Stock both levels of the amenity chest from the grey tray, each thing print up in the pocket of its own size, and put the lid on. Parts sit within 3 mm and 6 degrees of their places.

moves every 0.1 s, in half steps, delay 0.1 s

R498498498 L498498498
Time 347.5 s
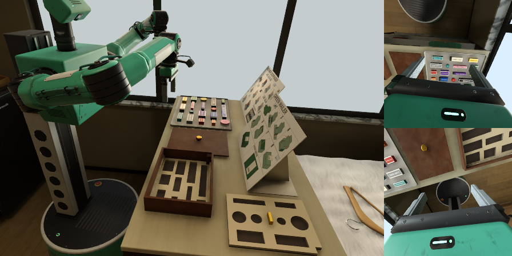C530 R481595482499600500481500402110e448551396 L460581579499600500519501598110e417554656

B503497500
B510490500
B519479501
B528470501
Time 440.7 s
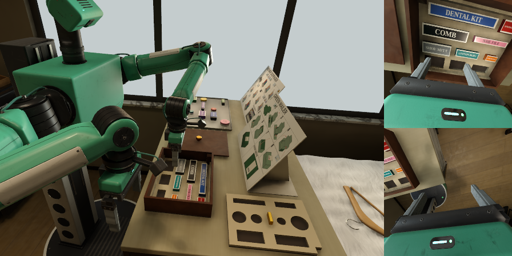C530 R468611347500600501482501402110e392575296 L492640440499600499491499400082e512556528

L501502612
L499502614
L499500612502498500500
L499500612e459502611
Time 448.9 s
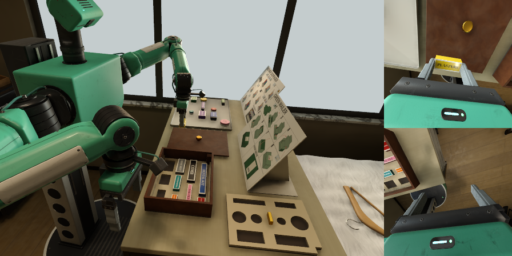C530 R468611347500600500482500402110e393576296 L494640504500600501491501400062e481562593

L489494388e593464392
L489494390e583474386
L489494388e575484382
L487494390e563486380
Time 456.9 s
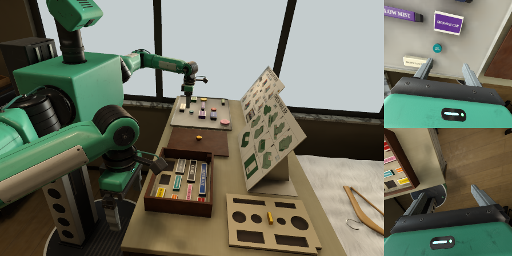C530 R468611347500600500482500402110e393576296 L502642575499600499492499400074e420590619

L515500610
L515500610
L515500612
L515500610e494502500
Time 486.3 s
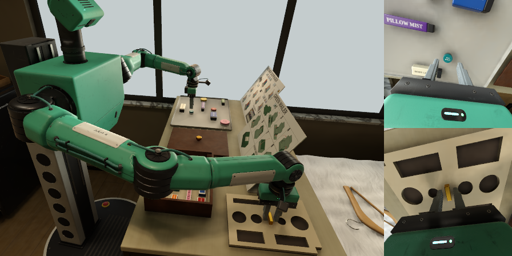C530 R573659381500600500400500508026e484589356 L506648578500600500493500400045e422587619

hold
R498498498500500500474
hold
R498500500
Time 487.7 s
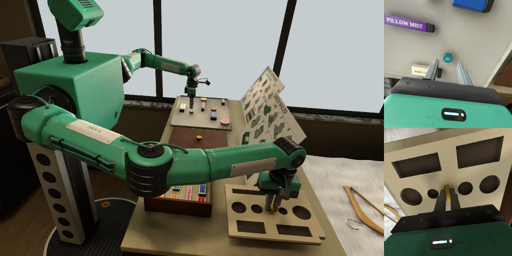C530 R568642378500600500400500502011e478580345 L506648578500600500493500400045e422587619

R435472456500466500500
R429486458500464500500
R425494468500464502500
R422496486500462502500
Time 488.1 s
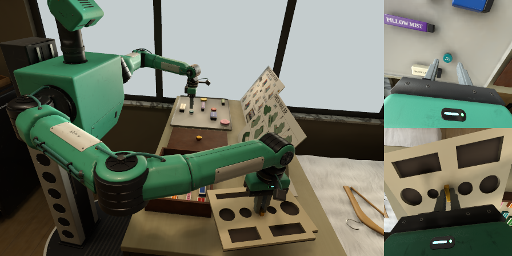C530 R554637369501600500403500478011e467578329 L506648578500600500493500400045e422587619

R420498506500462500500e453494453
R423498524500462500500
R427498538500462502500
R433500550500462502500
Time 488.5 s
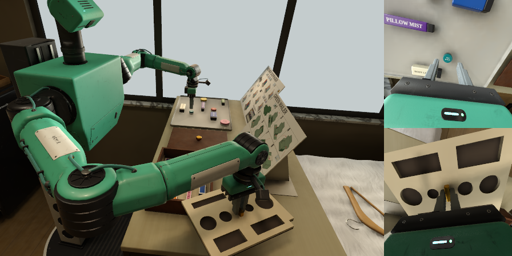C530 R538637372500600500413500451011e458577321 L506648578500600500493500400045e422588619

R437502555500464500500
R441500559500462500500
R443498561500462502500
R445500563502464502500
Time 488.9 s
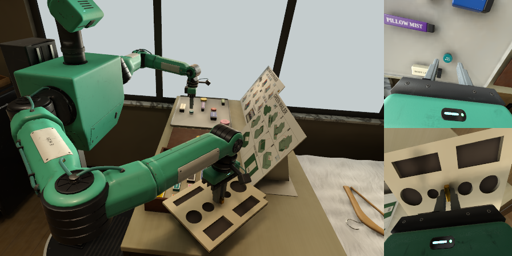C530 R525637384500600499430500429011e457578320 L506648578500600500493500400045e423588619

R445500563502464500500
R445500561500462500500
R445500561500462500500e520494520
R447500563500464500500
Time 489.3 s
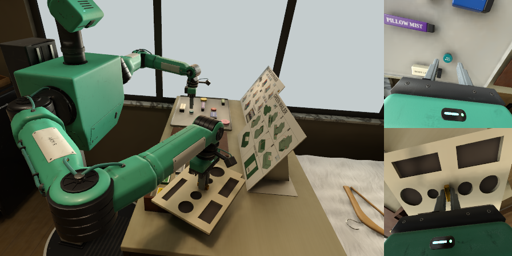C530 R514638397500600500452500412011e460578322 L506648578500600500493500400045e423588619

R447500561500464500500
R451502555500462502500
R459500545500464502500 L498496498
R469500535502470500500
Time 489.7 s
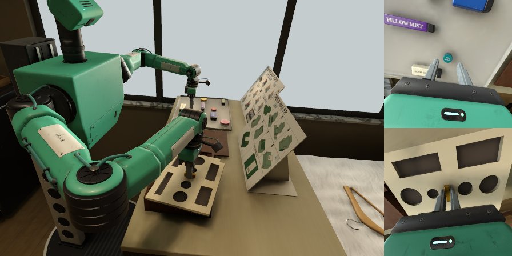C530 R503638410499600500478500402011e465578327 L506648578500600500493500400045e423587619

R477500523502478500500
R486498510500488500500
hold
hold
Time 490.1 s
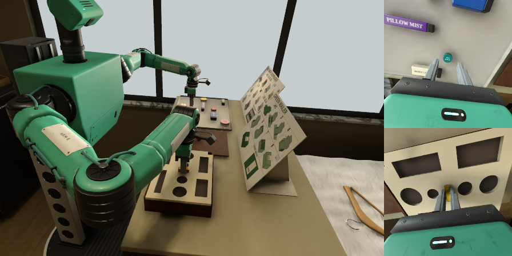C530 R499638415500600500492500400011e466578328 L506648578500600500493500400045e423587619

hold
R499502522
R497506542
R497506540500500502500
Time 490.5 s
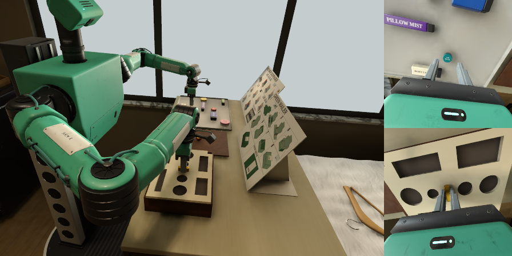C530 R499639418499600500491500400011e467578329 L506647578500600500493500400045e423587619

R497502524
R496504508
R498506500
R498510498
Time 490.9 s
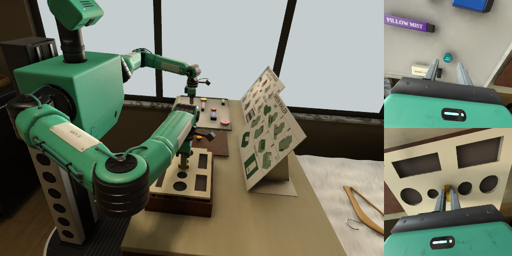C530 R499641422498600500491500400011e471579334 L506648578500600500493500400045e423587619

R498510500
R498514500
R498514498
R498510498
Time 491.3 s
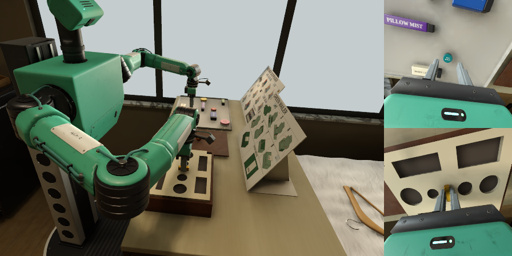C530 R499644423499600500491500400011e471582334 L506648578500600500493500400045e423587619

R498502498
hold
hold
R498508498
R496520498e502506504
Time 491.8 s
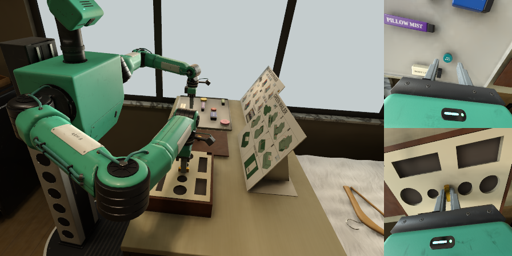C530 R499645422499600500491500400011e471582334 L506648578500600500493500400045e423587619

R496522498
R498518500
R498514500
R498510498
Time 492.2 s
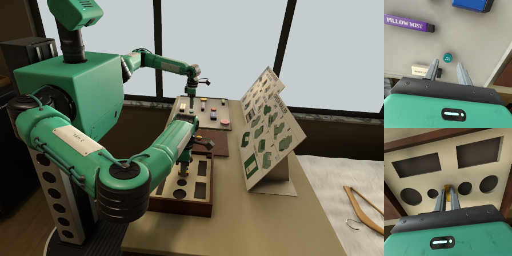C530 R499650423498600500491500400011e471584334 L506648578500600500493500400045e423587619

hold
R498500498
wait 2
R498500498500500500510
hold
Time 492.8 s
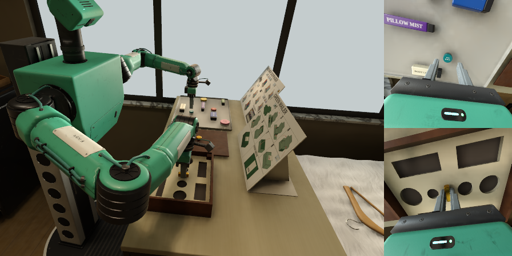C530 R499651422499600500491500400011e471584334 L506648578500600500493500400045e423587619

hold
hold
hold
hold
R498474500 L498510500
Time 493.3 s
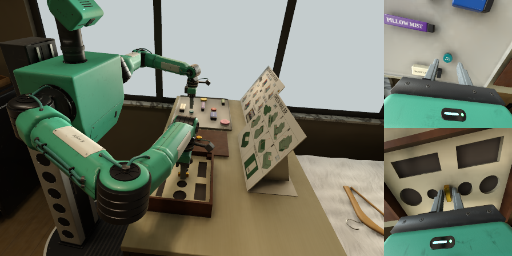C530 R499651422498600500491500400021e471585334 L506648578500600500493500400045e423587619

R496448494 L500524500
R485432472 L498530500
R475432447 L498528498
R466440423 L498526496500500500500
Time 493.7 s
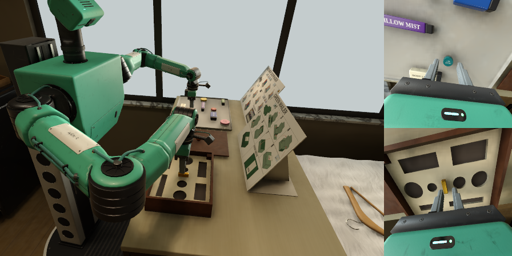C530 R497639417499600500491500400021e467578329 L506654578500600500493500400045e423586619

R464450413500500498540 L498524498500500500476
R462458407500500500540e418480430 L498516500
R460464409500500500540e412480434 L498506500
R460466409498500500540
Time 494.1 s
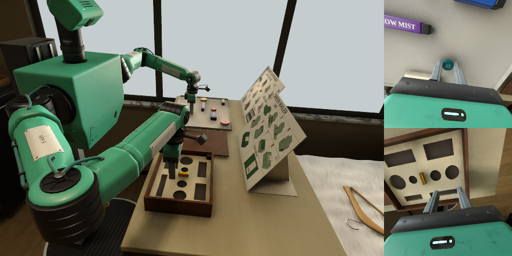C530 R489629398500600501491501400063e449574314 L506657578500600500493500400026e424586619

R460468407498500500540
R462468407500500500526 L498500500500500500494
R462468407
R462468407
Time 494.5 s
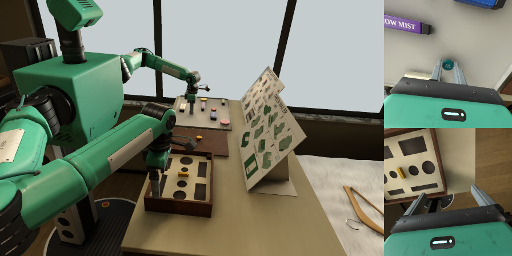C530 R481622378500600501491501400110e427573302 L506657578500600500493500400025e424586619

R460468407
R460468407
R462468409
R466470419
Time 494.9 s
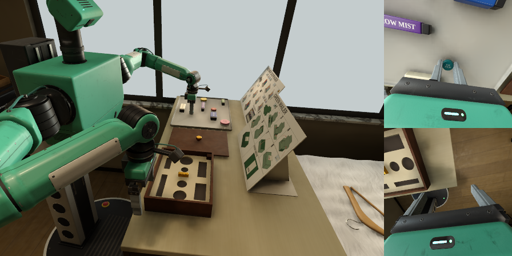C530 R473616358500600501491501400110e404575297 L506657578500600500493500400025e424586619

R470476431
R477482451
R485488466
R492492484
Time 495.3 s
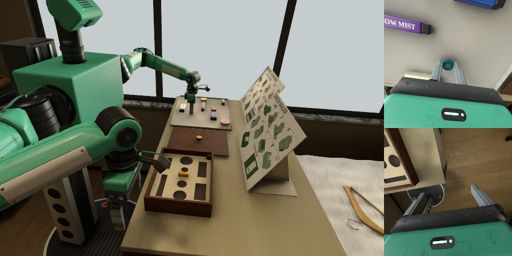C530 R468612347500600501491501400110e393576296 L506657578500600500493500400025e424586619

hold
hold
R500500500
L498496500
L498476500
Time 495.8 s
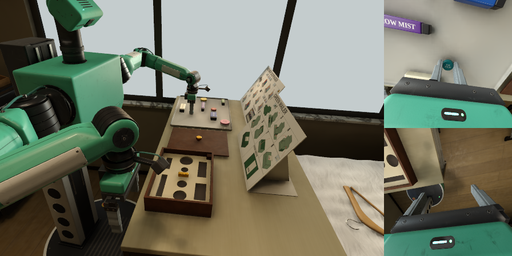C530 R468612346500600500491500400110e392576296 L506657578500600500493500400025e424586619

L498452494
L497442464
L494444430
L494458406
